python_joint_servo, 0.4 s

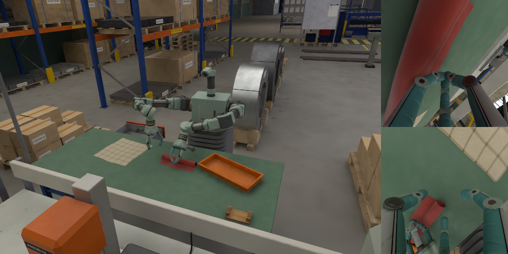R joints 107 47 -95 96 -118 118 15, 506 -272 960, 0 0 -100, -100 8 0, 75, tips 0 -46 147, 39 23 147, -40 23 147. L joints 100 1 -108 103 -157 92 137, 560 -93 888, 70 -9 -71, 47 81 35, 0, tips 0 6 146, 3 -3 146, -7 -2 146. Torso joints 264. Base. Camera 1850 511 1814, -84 -32 -43, -34 94 -3
right.servo_j([1.865, 0.814, -1.664, 1.684, -2.054, 2.055, 0.262])
right.gripper.move(0.075)
right.move_thumb(0.000, -0.046, 0.147)
right.move_index(0.039, 0.023, 0.147)
right.move_middle(-0.040, 0.023, 0.147)
left.servo_j([1.752, 0.022, -1.880, 1.790, -2.739, 1.607, 2.384])
left.gripper.move(0.000)
left.move_thumb(0.000, 0.006, 0.146)
left.move_index(0.003, -0.003, 0.146)
left.move_middle(-0.007, -0.002, 0.146)
torso.move(0.264)
base.move(0.000, 0.000, 0.000)

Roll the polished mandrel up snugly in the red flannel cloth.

right.servo_j([1.863, 0.813, -1.664, 1.684, -2.054, 2.054, 0.263])
right.gripper.move(0.076)
right.move_index(0.040, 0.023, 0.147)
left.servo_j([1.780, 0.010, -1.915, 1.743, -2.693, 1.534, 2.406])
left.gripper.move(0.038)
left.move_thumb(0.000, -0.020, 0.128)
left.move_index(-0.027, 0.015, 0.117)
left.move_middle(0.025, 0.015, 0.118)
